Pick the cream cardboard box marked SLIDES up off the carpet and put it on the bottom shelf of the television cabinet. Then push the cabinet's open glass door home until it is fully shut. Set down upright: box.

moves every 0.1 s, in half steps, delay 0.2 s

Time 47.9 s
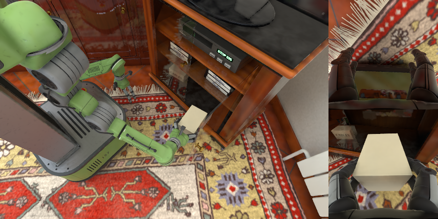C560 R533717348550545573582500443094t518444648i518554647m482554647r482444646e439654329 L435729413496600496576500435126t518574647i518426647m482426647r482574647e362671399

R560506564502512498500
R568504569502514496500
R568506571502514496500
R570506571502514498500m500483501r500521501
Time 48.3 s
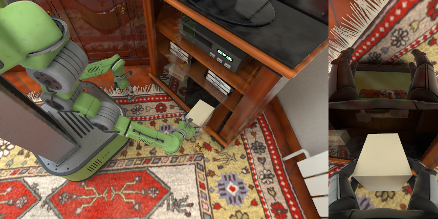C560 R544719359556545570578501437094t518444648i518554647m482554647r482444646e442655330 L435729413496600496576500435126t518574647i518426647m482426647r482574647e362671399

R568506571502514498500
R568506571500516498500
R562504566500514498500
R556502560502512496500
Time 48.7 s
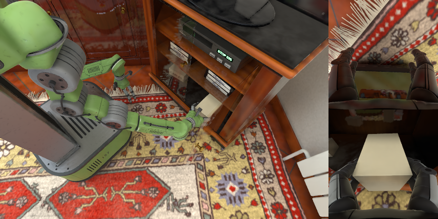C560 R559720374563544565571501430094t518444648i518554647m482554647r482445647e451656332 L435729413496600496576500435126t518574647i518426647m482426647r482574647e362671399

R543504545502510496500
R530504530500506498500
R517508517
R509510511500502498500
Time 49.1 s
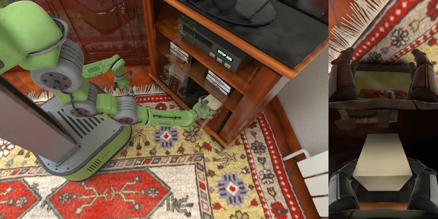C560 R570722385568543559565501424094t518444648i518554647m482554647r482445647e461657337 L435729413496600496576500435126t518574647i518426647m482426647r482574647e362671399

R504508504
hold
hold
hold
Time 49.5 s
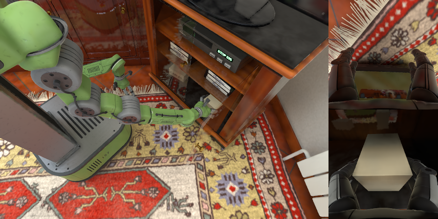C560 R572723387569543559565500424094t518444648i518554647m482554647r482444647e464657338 L435729413496600496576500435126t518574647i518426647m482426647r482574647e362671399

R500502500500500500500t500504501i500492501m500491501r500510501
Rt499500500i500500501m500500501r500500501
Rt500499500i500501500m500501500r500499500
Rt500499500i500501500m500501500r500499500
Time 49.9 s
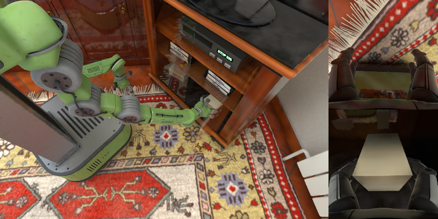C560 R572723387569543559565501424095t518443648i518554647m482554647r482444647e464657338 L435729413496600496576500435126t518574647i518426647m482426647r482574647e362671399

Rt500498500i500501500m500501500r500499500
Rt500498500i500502500m500502500r500498500
Rt500492500i500510500m500510500r500492500
Rr500492500
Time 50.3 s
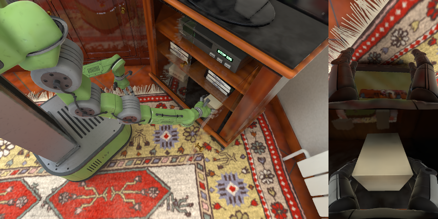C560 R572724387569543559565500424100t518441647i518557647m482557647r482441647e464657338 L435729413496600496576500435126t518574647i518426647m482426647r482574647e362671399

Rt500496500r500494500
Rt500499499
hold
hold
